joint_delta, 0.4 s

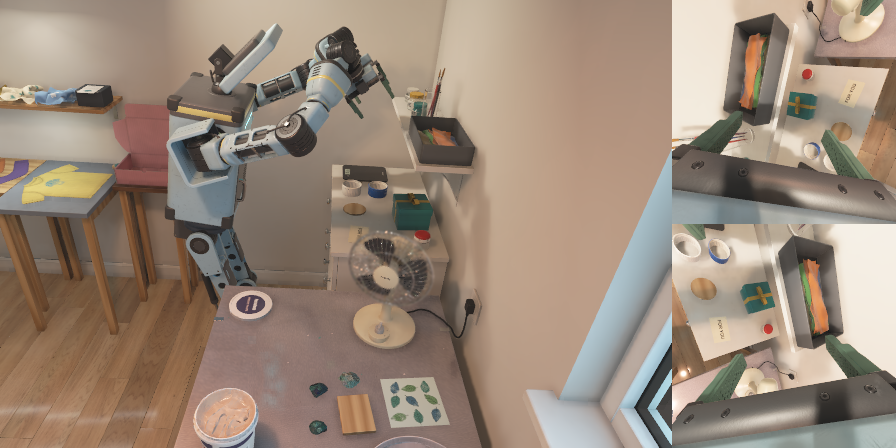R joints 118 24 -62 81 -104 98 -38, 547 -117 654, 61 17 -78, 79 0 62, 110. L joints 117 14 -61 76 -107 98 -36, 548 46 652, 60 -20 -77, -79 1 -61, 110. Torso joints 515. Base. Camera 373 -1680 1129, 4 86 -52, 100 -1 6

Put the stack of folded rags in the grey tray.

R500500500499500499499500 L500500500499500499499500 B500500500
